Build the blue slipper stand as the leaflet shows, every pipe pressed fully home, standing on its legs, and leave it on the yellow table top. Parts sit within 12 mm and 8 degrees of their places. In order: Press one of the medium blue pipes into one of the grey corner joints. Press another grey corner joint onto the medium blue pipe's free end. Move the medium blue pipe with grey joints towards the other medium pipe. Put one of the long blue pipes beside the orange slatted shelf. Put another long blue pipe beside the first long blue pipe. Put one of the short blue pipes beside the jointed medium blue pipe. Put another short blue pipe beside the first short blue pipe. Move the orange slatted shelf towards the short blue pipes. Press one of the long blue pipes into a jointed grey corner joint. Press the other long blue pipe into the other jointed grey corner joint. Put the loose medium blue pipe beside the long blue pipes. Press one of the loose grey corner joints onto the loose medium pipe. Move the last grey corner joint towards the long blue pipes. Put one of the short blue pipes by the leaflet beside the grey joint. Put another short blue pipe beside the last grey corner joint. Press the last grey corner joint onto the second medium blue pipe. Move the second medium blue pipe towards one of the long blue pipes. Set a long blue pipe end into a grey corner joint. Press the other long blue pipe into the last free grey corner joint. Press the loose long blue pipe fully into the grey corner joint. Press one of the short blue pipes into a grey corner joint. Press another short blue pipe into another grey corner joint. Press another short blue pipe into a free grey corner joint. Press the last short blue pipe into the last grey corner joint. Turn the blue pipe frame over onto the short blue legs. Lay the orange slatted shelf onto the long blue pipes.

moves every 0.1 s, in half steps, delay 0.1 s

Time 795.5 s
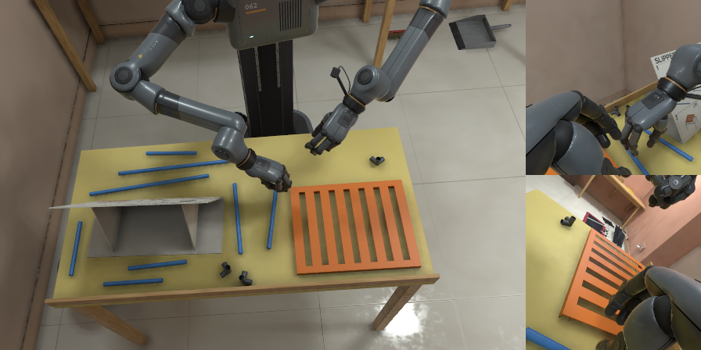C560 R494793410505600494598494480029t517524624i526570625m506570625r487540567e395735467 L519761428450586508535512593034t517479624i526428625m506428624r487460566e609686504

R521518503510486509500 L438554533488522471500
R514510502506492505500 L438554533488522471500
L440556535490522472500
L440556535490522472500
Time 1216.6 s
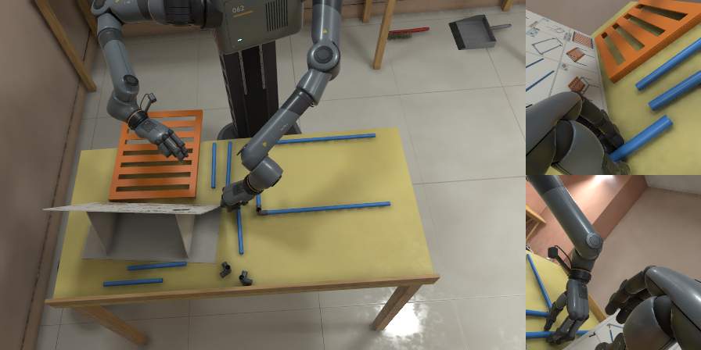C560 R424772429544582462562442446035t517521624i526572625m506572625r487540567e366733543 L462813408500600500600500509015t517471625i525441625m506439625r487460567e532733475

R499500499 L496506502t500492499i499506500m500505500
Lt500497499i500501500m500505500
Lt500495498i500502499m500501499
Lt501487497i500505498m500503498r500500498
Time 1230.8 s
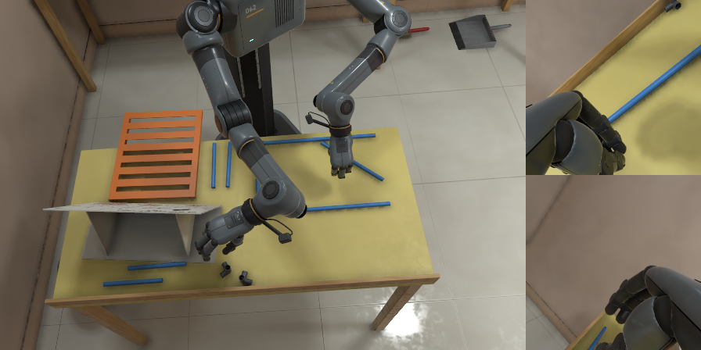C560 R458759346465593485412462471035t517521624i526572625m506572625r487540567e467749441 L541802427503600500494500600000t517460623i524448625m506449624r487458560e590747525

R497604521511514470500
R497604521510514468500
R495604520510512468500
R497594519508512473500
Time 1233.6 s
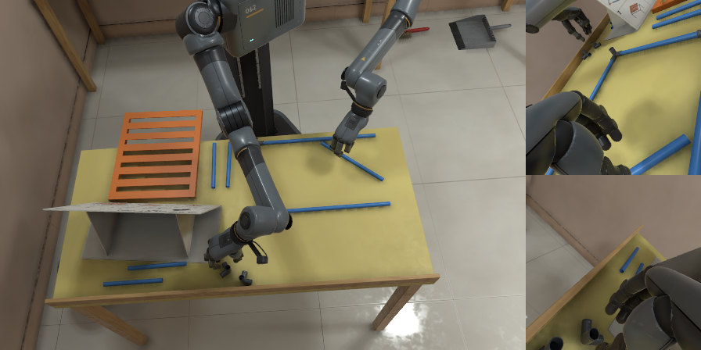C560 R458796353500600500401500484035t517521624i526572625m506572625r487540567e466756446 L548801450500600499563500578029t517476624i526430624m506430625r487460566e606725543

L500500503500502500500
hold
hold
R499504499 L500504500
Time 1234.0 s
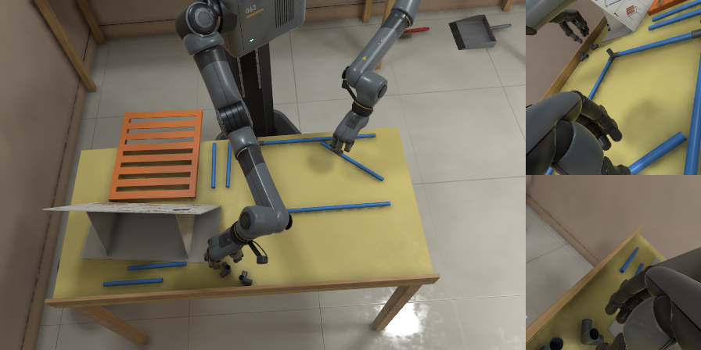C560 R457796353500600500401500484035t517521624i526572625m506572625r487540567e466756446 L548801451500600499564501577029t517476624i526430624m506430625r487460566e606725543

R497512497 L500512500
R497520497500502500500 L499522501501502499500
R498528496 L499528501
R498532496 L500530503500502500500
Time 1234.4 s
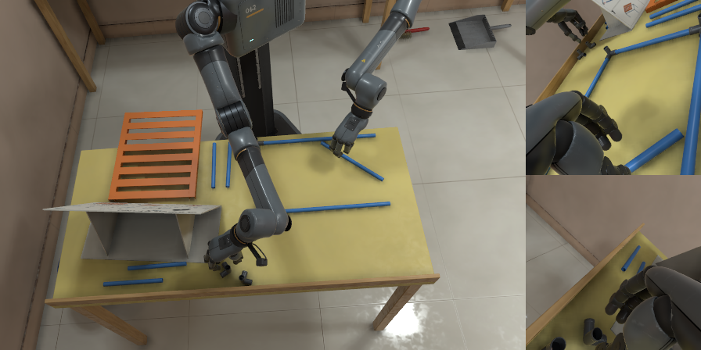C560 R457800352499600500401499484035t517521624i526572625m506572625r487540567e466755445 L548805451501600500564500577029t517476624i526430624m506430625r487460566e605727542

R497530497 L500530503
R499528499 L499528501
R500526500 L499526501
R500522500 L499522501
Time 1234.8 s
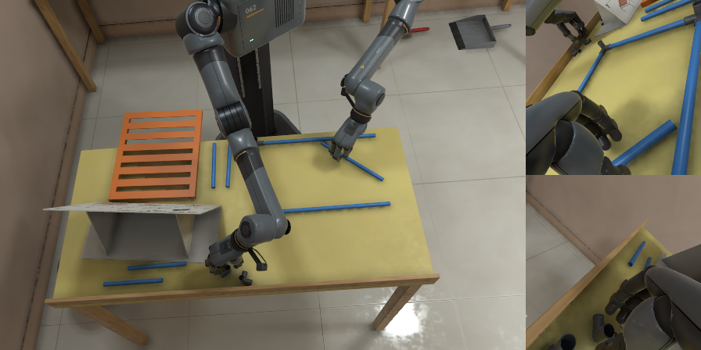C560 R457807352500600500401500484035t517521624i526572625m506572625r487540567e465755445 L548811451500600500565500576029t517476624i526430624m506430625r487460566e604731542

R500518500 L500518500
R500514500 L501512499
R500508500 L500508500
hold
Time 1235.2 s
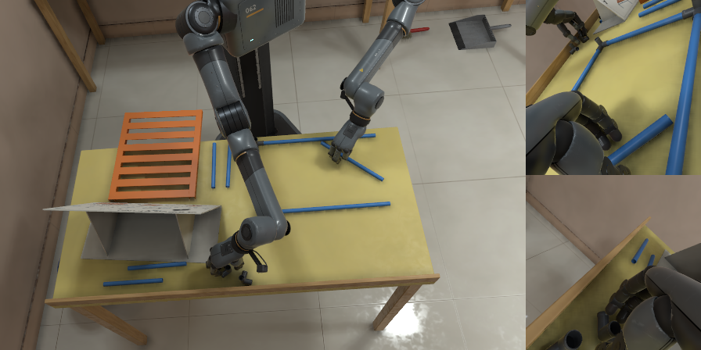C560 R456809352499600499401499484034t517521624i526572624m506572625r487540567e465755445 L548814451500600499565500576029t516476624i526430624m506430625r487460566e603732541

R500508500501500499500
hold
R501508501 Lt501499500
Ri500501501
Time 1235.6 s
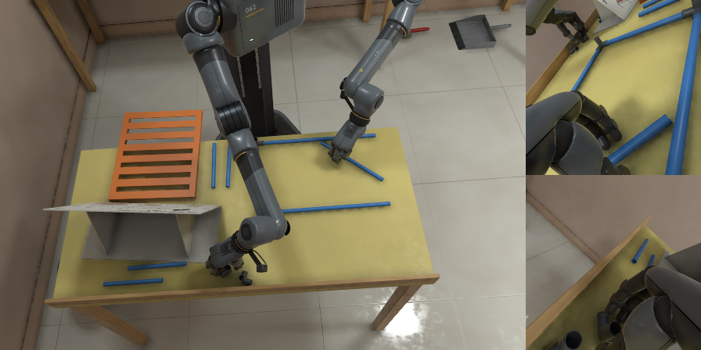C560 R456809352499600499401499484034t517521624i526572624m506572625r487540567e465755445 L548814451501600500565500576029t516476624i526430624m506430625r487460566e603732541

hold
R501502501
R500496500t500503500m500496500 Lt501496500i500501501m500503500
R500496500t500505500i500499500m500494500 Lt500494500i500503501m500505500
Rt500505500m500494500 Lt500494500i500504500m500505500
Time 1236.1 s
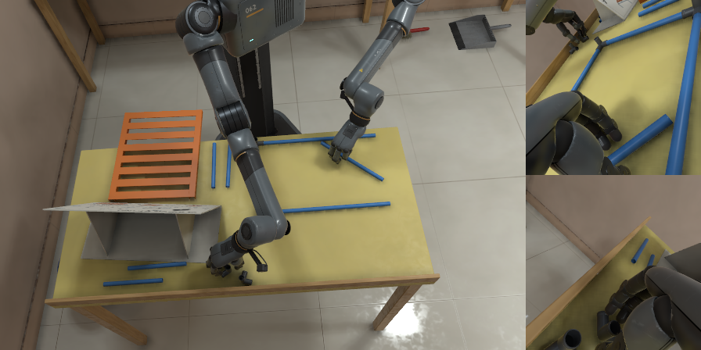C560 R457808352500600500401500484032t517523624i526573625m506570625r487540567e465755445 L548814451501600500565500576029t517476624i526431625m506432625r487460566e604732541

Rt500505500m500494500 L501506501t500494500i499506500m500505500
Rt500504500m500494500 Lt500494500i499507500m500505500
Rt500504500m500494500 Lt500494500i499506500m500505500
Rt500504500m500494500 Lt500493499i499507499m500505500
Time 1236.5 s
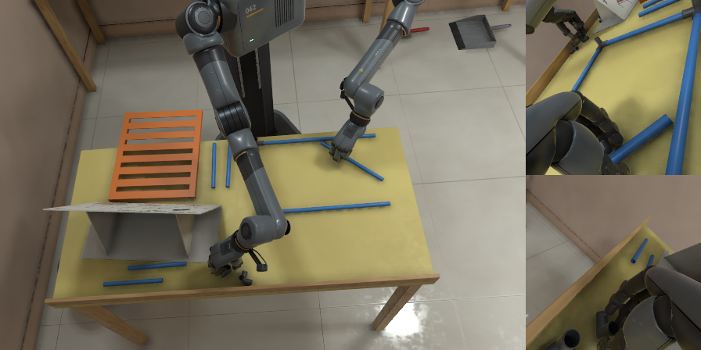C560 R457808352500600500401500484022t517528624i526571625m506562625r487540567e465755445 L548813451501600500565500576018t516472624i525437625m506438625r487460566e604732542

Rt500504500m500494500 Lt500492499i499507499m500505500
Rt500505500m500494500 Lt500491499m500505500
Rt500501499i500497499m500498499 Lt501497499i500501500m500505500
Rt500507498i500494499m500496498r500500499 Lt501492498i500501500m500502499
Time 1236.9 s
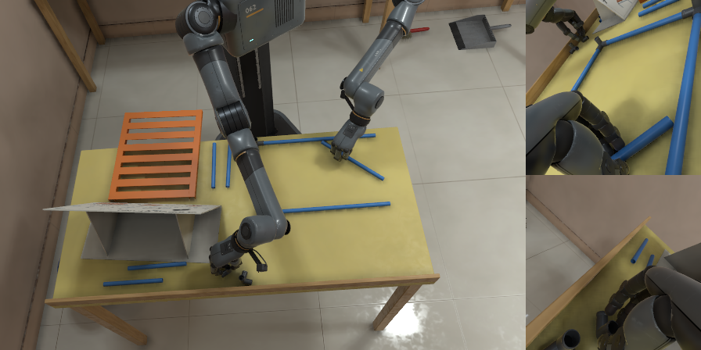C560 R457808352500600500401500484016t517532624i526571625m506557626r487540567e465755445 L548813451501600500565500576010t516470625i524443625m506443625r487460566e604732542

Rt501513496i499492499m500494496r500500497 Lt502484495i500505498m500504497r500500498
Rt501517494i499492498m500492495 Lt502477492i499508496m500507495r500500497
Rt501507498i500496499m500497498r500500497 Lt503477492i499508496m500508495
Rt501501500m500500501r500500497 Li499509497m500509496r500500497
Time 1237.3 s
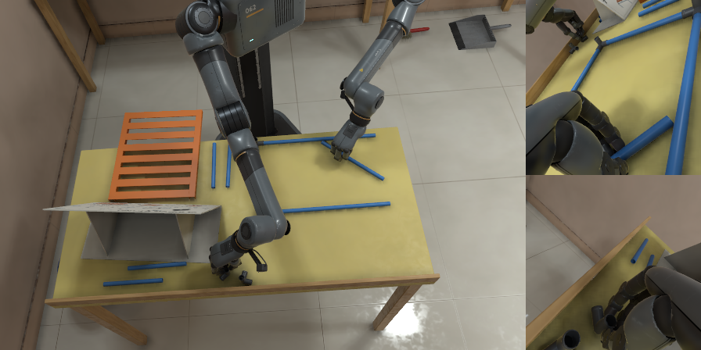C560 R457808352500600500401500484003t517540621i525567624m506551621r487540564e465755445 L548814451501600500565500576007t516468624i524444624m506444624r487460564e604732542

Rr500500497 Lt503479493r500500497
Rr500500497
Rt501504499m500499500r500500497 Lr500500497
hold
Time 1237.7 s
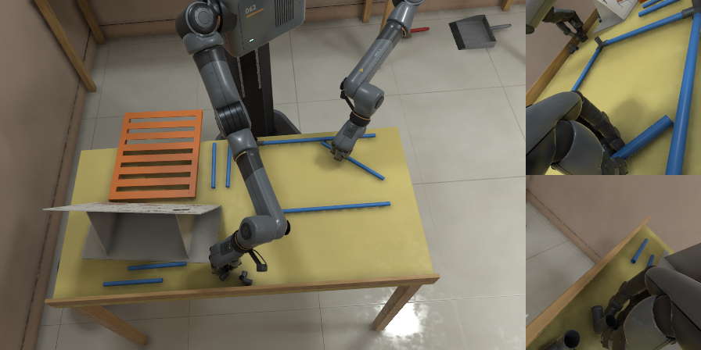C560 R457808352500600500401500484005t517538622i525566624m506551623r487540560e465755445 L548814451500600500565500576007t516468624i524444624m506444624r487460561e604732542

Rr500501498
Ri500495499r500501498 Lr500499498
hold
R503502497r500501499
Lr500499499
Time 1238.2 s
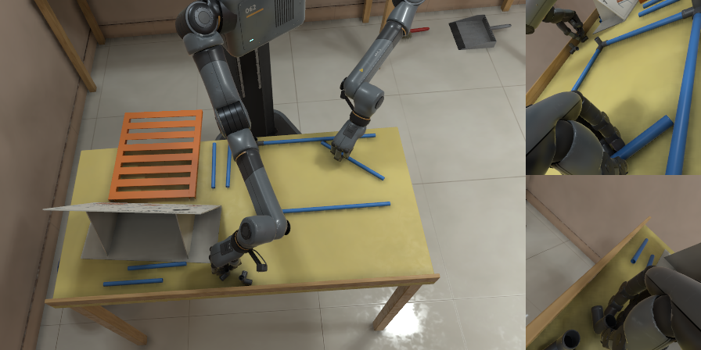C560 R457808352500600500401500484004t517538622i525566624m506551623r487541557e465755445 L548814451500600500565500576007t516468624i524444624m506444624r487459558e604732542

Rr500501499
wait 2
Rt500502500i500498500
Rt500501500i500500501
Rt500499500i500501500m500501500
Rt500498500i500502500m500502500
Rt500497500i500502499m500503500
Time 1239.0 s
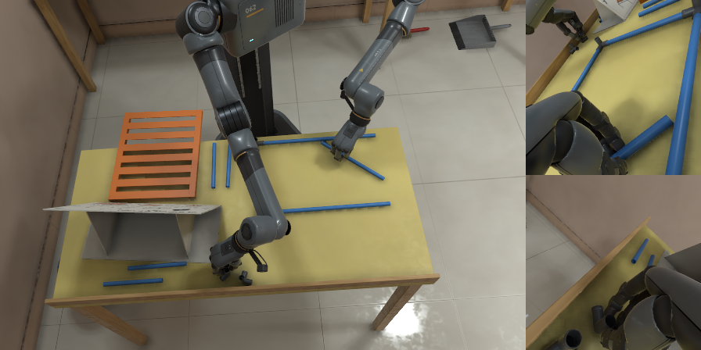C560 R457808352500600500401500484006t517537623i525567625m506551623r486543556e465755445 L548814451500600500565500576007t516468624i524444624m506444624r487458557e604732542

Rt500497500i500503500m500504500
Rt500490500i501508500m500514501r500499504
Rt500487500i501509500m500518501r500497506
Rt500489501i501506500r500498508
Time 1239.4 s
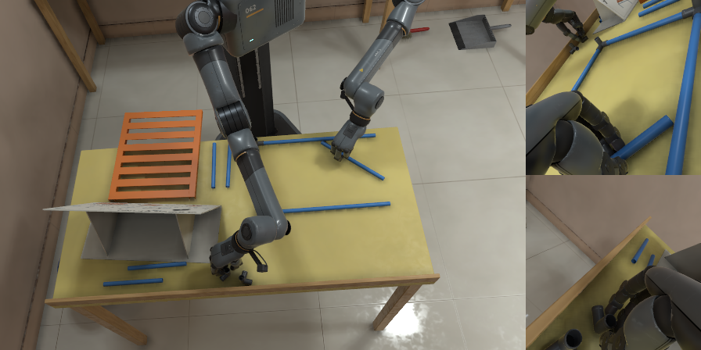C560 R457808352500600500401500484020t517530623i526573625m506560623r487542558e465755445 L548814451500600500565500576007t516468624i524444624m506444624r487458557e604732542

Ri500501500m500508501
Ri500498500r500500504
Rt500499500i500496500m500502501
Rr500500502
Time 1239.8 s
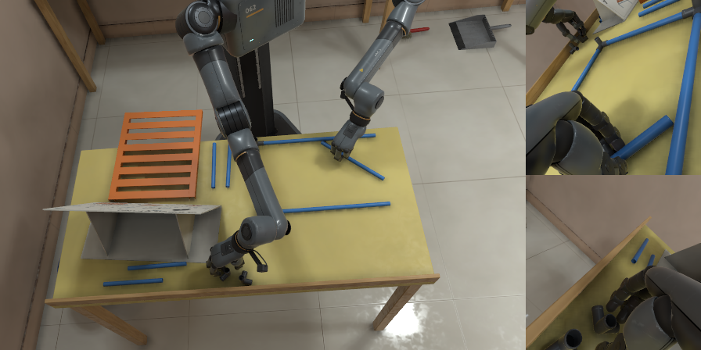C560 R457808352500600500401500484036t517522624i526576625m506572624r487540565e465755445 L548814451500600500565500576007t516468624i524444624m506444624r487458557e604732542

hold
Ri500499500
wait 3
R500500497500496500500t500504500i500495500m500495500
R497500495500492500500
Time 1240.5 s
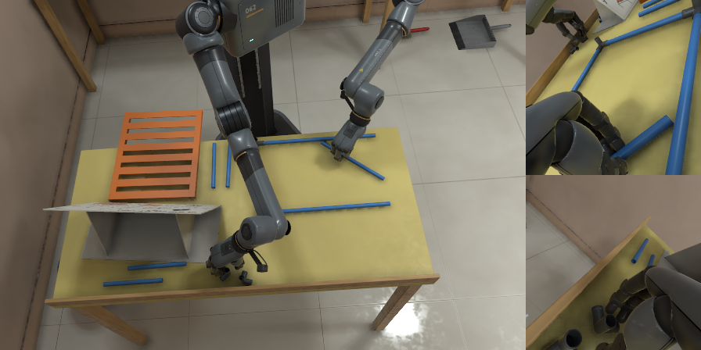C560 R457808352500600500401500483034t517522623i526572625m506572625r487540567e465755445 L548814451500600500565500576007t516468624i524444624m506444624r487458557e604732542

R497502492500486500500t500502500i500499500m500498500
R497502492500484500500t501509498i500497499m500496498r500500498
R498502493500486500500t500501500i500499500m500498500r500501500
R500500492500488500500t501505499i500496500m500496499r500500499
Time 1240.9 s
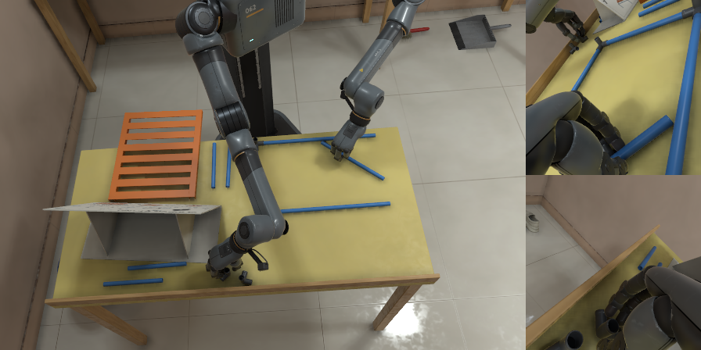C560 R456808350500600500404500473022t517529623i525568624m506567624r487540566e464757446 L548814451500600500565500576007t516468624i524444624m506444624r487458557e604732542

Rt501508498i500495499m500496499r500500497
Rt500497500i500501500m500502500r500500501
Rt499495501r500500502
Rt499499502i500498501m500497501
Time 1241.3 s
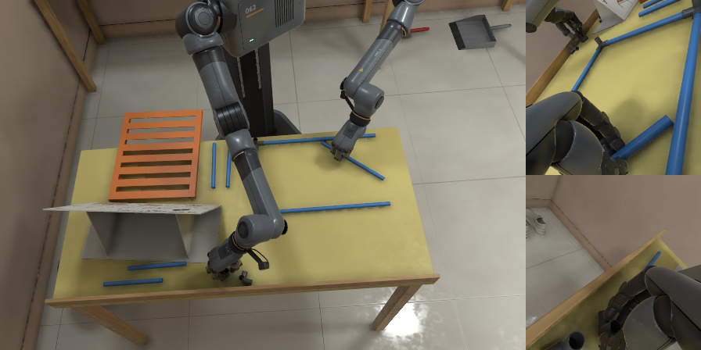C560 R456808350500600500404500470022t517528623i525567624m506567624r487540566e464757446 L548814451500600500565500576007t516468624i524444624m506444624r487458557e604732542

Rt500502501i500497501m500496501
Rt500504500i500496500m500496500
Rt500505500i499494500m500495500
Ri499494500m500495500
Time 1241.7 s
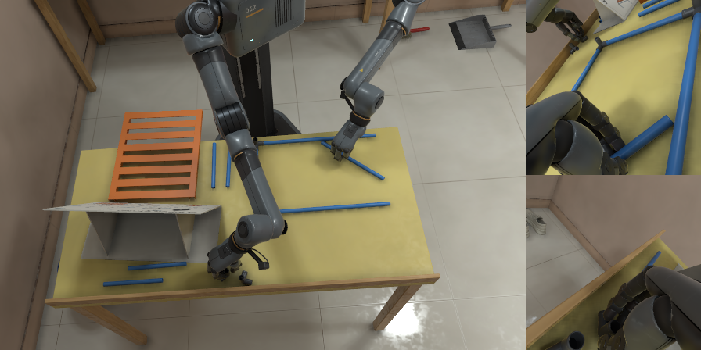C560 R456808350500600500404500470015t517531623i525563625m506562625r487540567e464757446 L548814451500600500565500576007t516468624i524444624m506444624r487458557e604732542

Rt500504500i499494500m500495500
Ri500498499m500499499
Rt501511497i500495498m500496498r500500498
Rt502518494i499492497m500493497r500500497
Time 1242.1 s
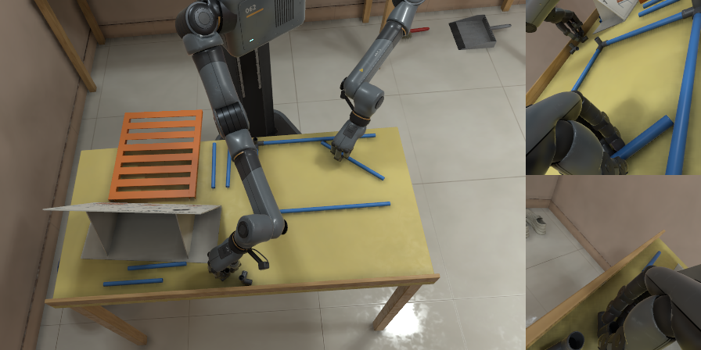C560 R456808350500600500404500470010t517533624i525559625m506559625r487540567e464757446 L548814451500600500565500576007t516468624i524444624m506444624r487458557e604732542

Rt502519493i499491497m500492496
Rt502519493i499489496m500490495r500500497
Rr500500497
Rr500500497
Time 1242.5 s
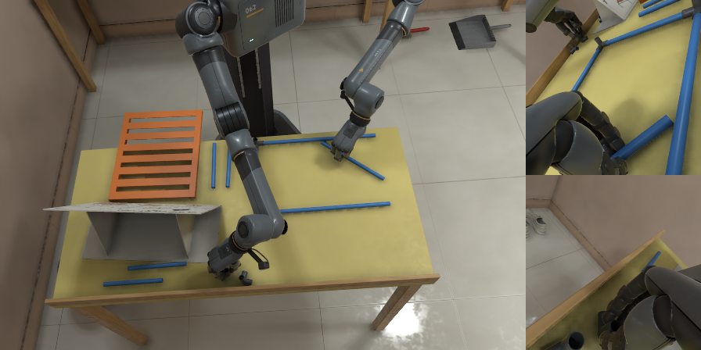C560 R456808350500600500404500470008t517535623i525559625m506559624r487540562e464757446 L548814451500600500565500576007t516468624i524444624m506444624r487458557e604732542

Rr500500497
hold
R500498500r500501497
R500492500
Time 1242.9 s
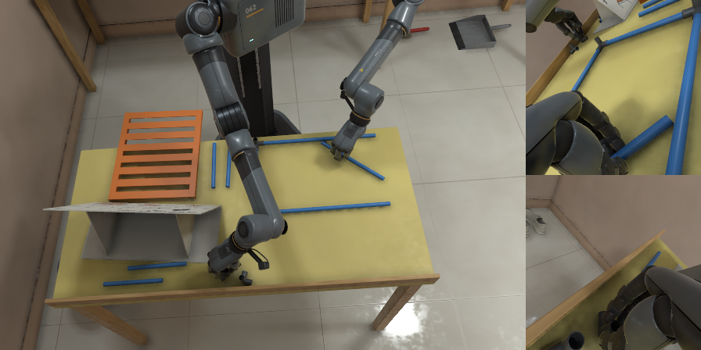C560 R456808350500600500404500470008t517535623i525559625m506559624r487541559e464757446 L548814451500600500565500576007t516468624i524444624m506444624r487458557e604732542

R500478500
R500462500r500501498
R503454503500494500500 Li499510496m500508496r500499499
R508456512500488500500
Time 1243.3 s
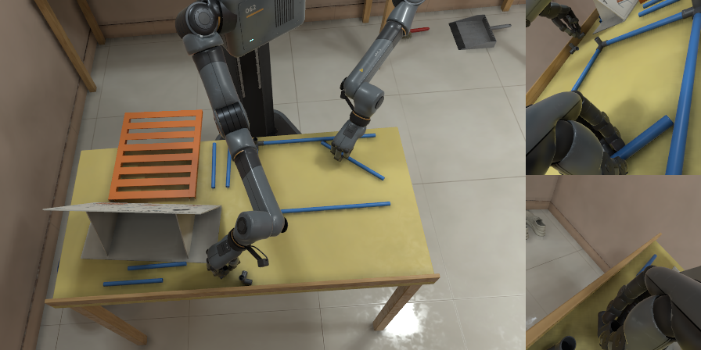C560 R456800350500600500405500469008t517535623i525559625m506559624r487542557e464758447 L548814451500600500565500576007t516468624i524444624m506444624r487458557e604732542

R514466523500482500500
R519478530500474500500
R525488535500468500500
R525492538500464500500
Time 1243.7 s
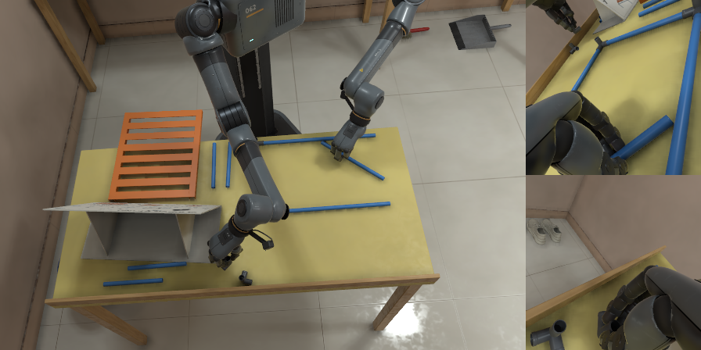C560 R461795356500600499412500452008t517535623i525559625m506559624r486542556e464766455 L548814451500600500565500576007t516468624i524444624m506444624r486457556e604732542

R525492541500464500500e487540547
R525492541501466499500e476536542
R526492540501464499500e467532537
R526492540500464500500e462530533
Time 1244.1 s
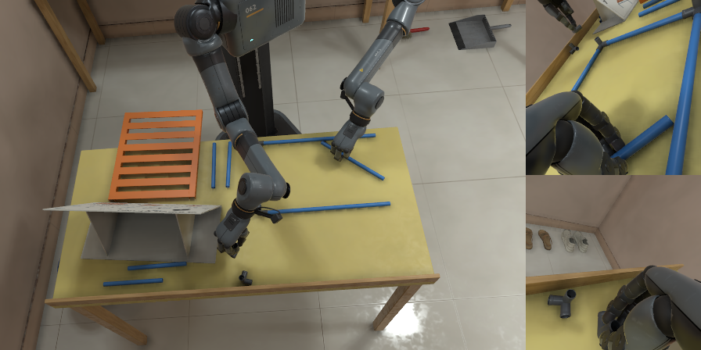C560 R466793366501600500429500430008t517535623i525559625m506559624r486542556e459775465 L548814451500600500565500576007t516468624i524444624m506444624r486457556e604732542

R526492540500464500500e459526531
R526492540501464499500e458522526
R526492540501464499500e455518524
R526492540501464499500e453516520
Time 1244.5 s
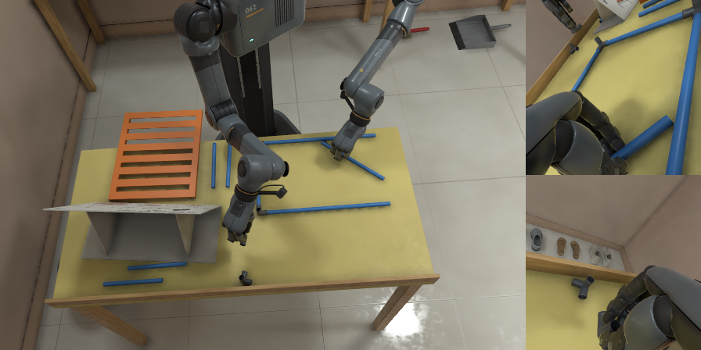C560 R472791375500600500450500413008t517535623i525559625m506559624r486542556e450780472 L548814451500600500565500576007t516468624i524444624m506444624r486457556e604732542

R526492540501464499500e450512517
R526492540501464499500e450508514
R528494541501464499500e457504515
R526496540501464499500e469506520
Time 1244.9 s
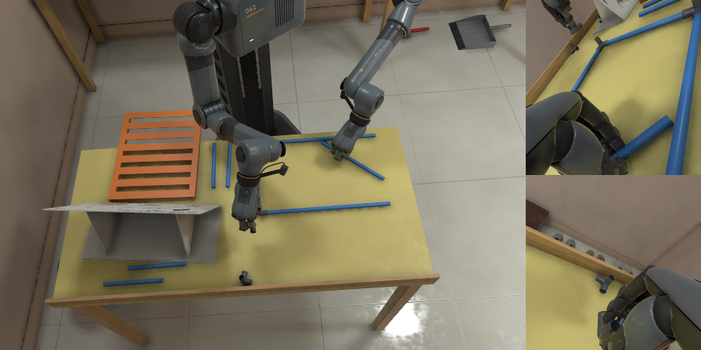C560 R478790384501600500476501403008t517535623i525559625m506559624r486542556e440782476 L548814451500600500565500576007t516468624i524444624m506444624r486457556e604732542

R526500540500466500500e477506523
R528504538500464500500
R528508538501464499500
R526512540501464499500
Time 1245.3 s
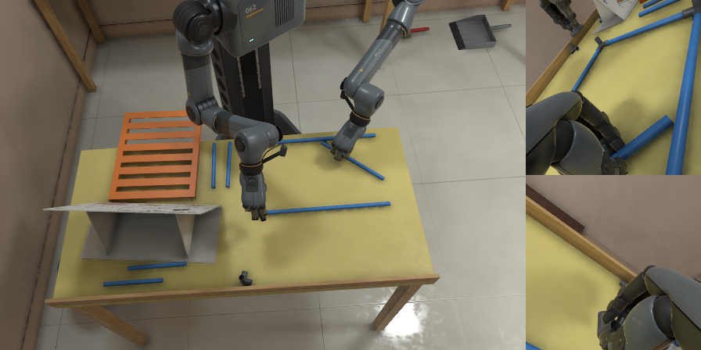C560 R484791393500600501503501400008t517535623i525559625m506559624r486542556e435783481 L548814451500600500565500576007t516468624i524444624m506444624r486457556e604732542

R528514541500464500500 L500504500
R528514541500466500500 L501500499
R528514541501464499500 L500496492500498500500
R526514540501464499500 L498488485500494500500
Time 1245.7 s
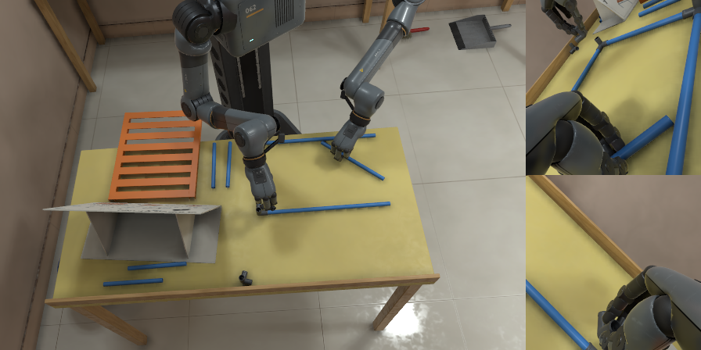C560 R490794402500600501529501404008t517535623i525559625m506559624r486542556e430784486 L548813450500600500564500577007t516467624i524444624m506444624r486457556e603732541

R526514540500464500500 L493484475499488499500
R528514541500464500500 L488486465499480499500
R526514542503464500500 L483492458499472499500
R528514541503464500500 L482494451499466499500
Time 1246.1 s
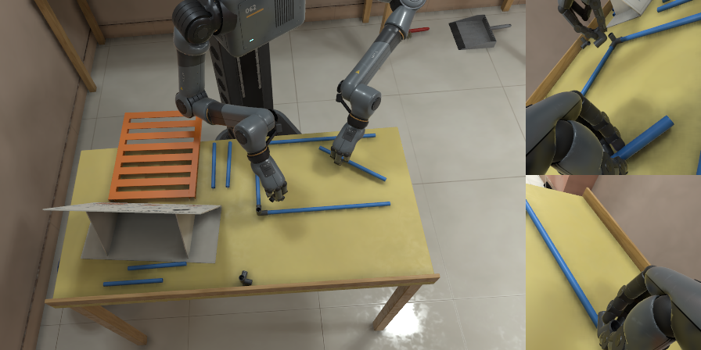C560 R496797411499600502554502416008t517535623i525559625m506559624r486542556e425784489 L545811443501600500553500585007t516467624i524444624m506444624r486457556e601737538

R528514541500464500500 L479496449499464499500
R528514541500464500500 L476498449499462499500e468538466
R526512540501466499500 L477498450499462499500e465536464
R525514541501466499500 L479498452499464499500
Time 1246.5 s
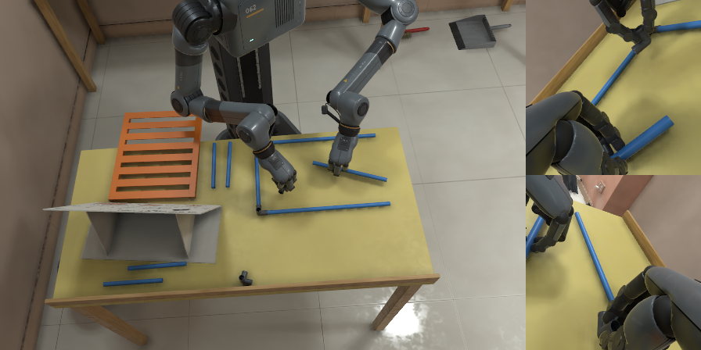C560 R502800420498600502574502433008t517535623i525559625m506559624r486542556e422783490 L541810432502600500528500596007t516467624i524444624m506444624r486457556e594745531

R523520537501468499500 L479500457500468497500
R520524529501474499500 L481502464498474496500
R512530519500484500500 L482506476497482497500
R508532509500492500500 L484510488499490499500
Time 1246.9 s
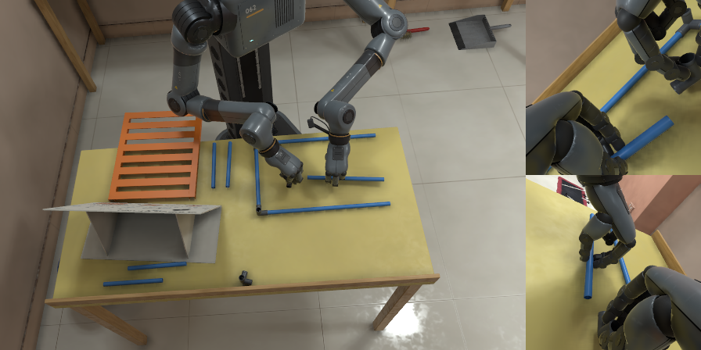C560 R506805426498600502586502449008t517535623i525559625m506559624r486542556e419783490 L537810424503600500508500600007t516467624i524444624m506444624r486457556e587751525

R503528505 L489510498
R501520501 L494506500
R500512500 L497504500
hold
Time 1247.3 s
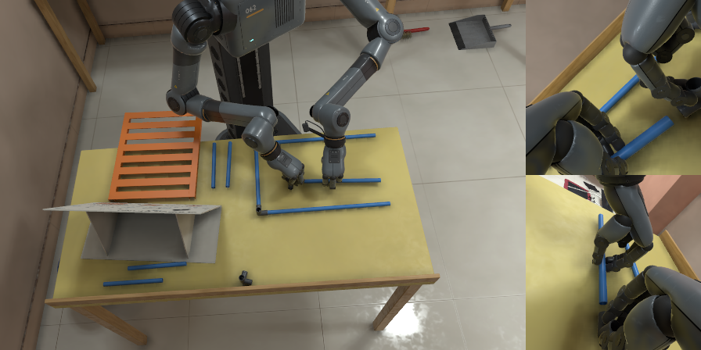C560 R506809427498600502586502450008t517535623i525559625m506559624r486542556e419783491 L535812424504600499507500600007t516467624i524444624m506444624r486457556e585752524

hold
hold
hold
L496498499498500496500
R499506499 L491494498498502490500
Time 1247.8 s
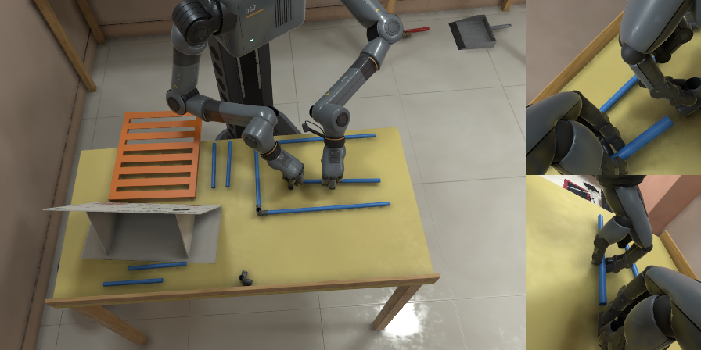C560 R506809427499600501586502450008t517535623i525558624m506559624r486542556e419783492 L535812424504600499507500600007t516467624i524444624m506444624r486457556e585752523

L486490495498506485500
L483490495499508480500
L486492495499506483500
L490494496501504487500
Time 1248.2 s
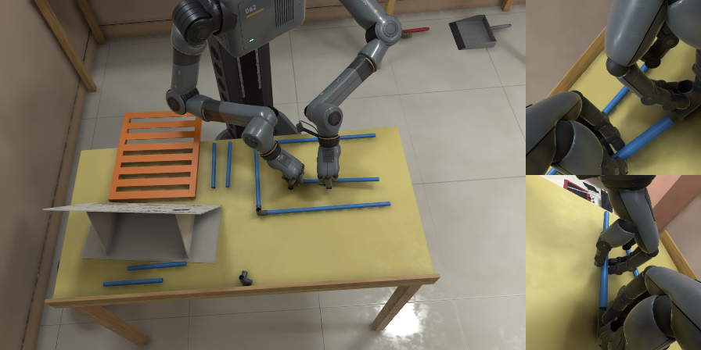C560 R506810427499600501586502450008t517534623i525558624m506559624r486542556e419783492 L532810423516599497511501599007t516467624i524444624m506444624r486457556e583751520

L491496498
L493498499
L496502499
L497502500
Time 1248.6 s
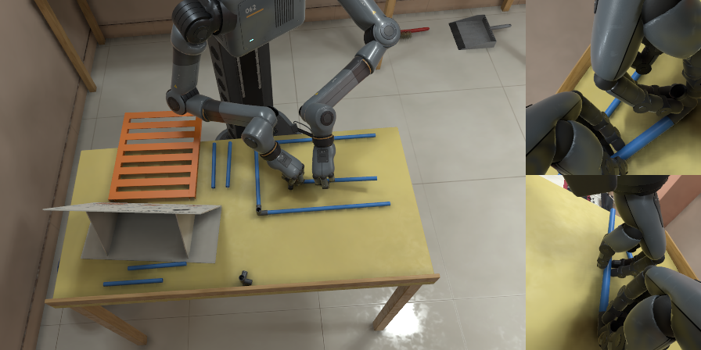C560 R506810427499600501586502450008t517534623i525558624m506559624r486542556e419783492 L531809423520598497512500599007t516467624i524444624m506444624r486457556e582751518

L497498500
hold
L499498499
L500500500500500506500
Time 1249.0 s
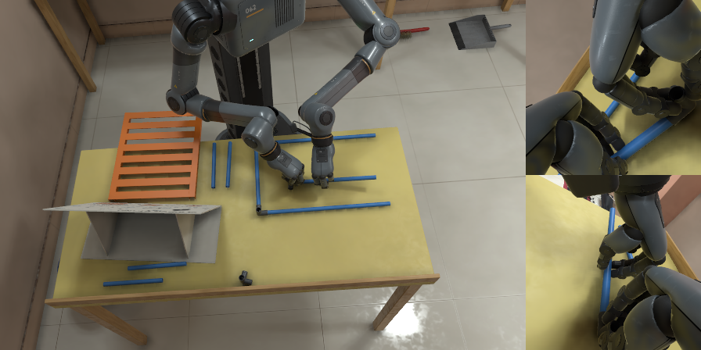C560 R506810427499600501586502450008t517534623i525558624m506559624r486542556e419783492 L530809423520598498512500599007t516467624i524444624m506444624r486457556e581751518

L501506499501500514500
L503514500503500521500
L501516499502500518500
L497512500501500514500
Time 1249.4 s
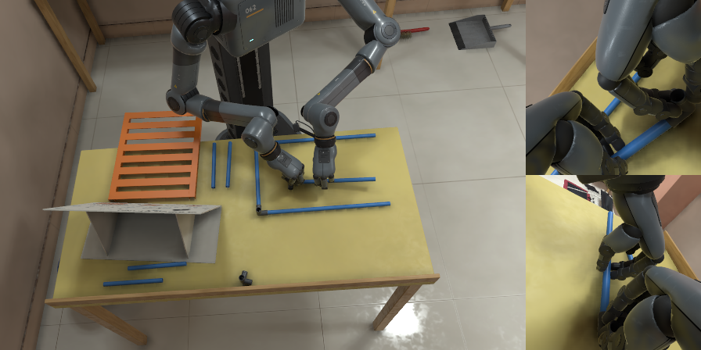C560 R506810427499600501586502450008t517534623i525558624m506559624r486542556e419783492 L530811423509600499512500599007t516467624i524444624m506444624r486457556e583752521

L493506499502500510500
L492506500502500507500
L494508500500500506500
L500510500500500506500
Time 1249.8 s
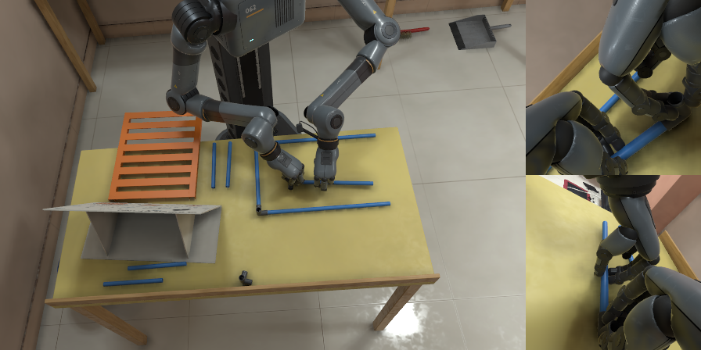C560 R506810427499600501586502450008t517534623i525558624m506559624r486542556e419783492 L529813423502600500512500599007t516467624i524444624m506444624r486457556e582754522

hold
Rt501519493i499491497m500491497r500501500
hold
Lt503480493i499511495m500507497
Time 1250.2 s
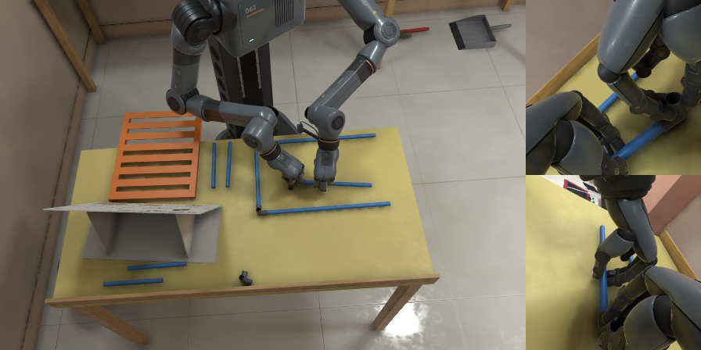C560 R506809427499600501586502450008t517534623i525558625m506559624r486543556e419783492 L529813423500600500512500599007t516467624i524444624m506444624r486457556e582754522

Rt501522491i499489496m500489496 Lt503476491i499513494m500509496
R500508500t502528488i499485494m500486494 L500504500500502500500t504470488i499516493m500512494
Rt503529487 L499502499t504469487i499516493
R499510501 L496502499501504501500
R500512500 L491500498m500512494
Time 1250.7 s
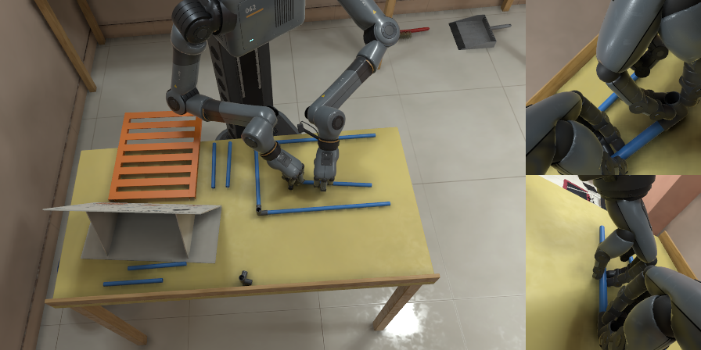C560 R507809427499600501586501450007t516535623i524558624m506559624r486543556e419783492 L528813423500600500513500599006t516467624i524444624m506444624r486457556e583753522

Rt503529487 L489500498500502500500
R500514500 L490500499500502500500i499517492
R503514500 L489500501
L486500501e498496496
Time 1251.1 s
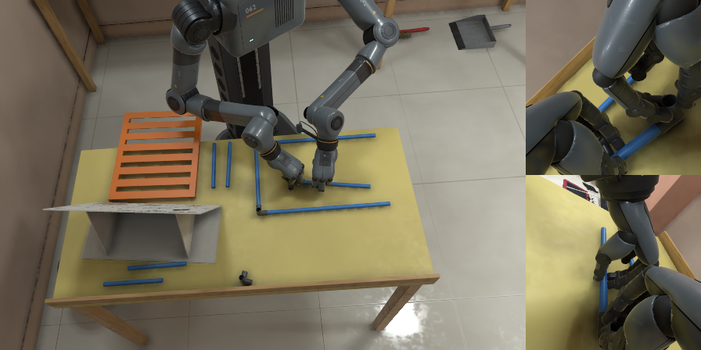C560 R507810427499600501586501449007t516534623i524557624m506558624r486543556e419783492 L527813423500600500514500599006t516467624i524444624m506444624r486457556e582754521

R503512500 L484500499
Ri499489495m500488495 L484500499
R504512501503498500500
R503512500 L484500499
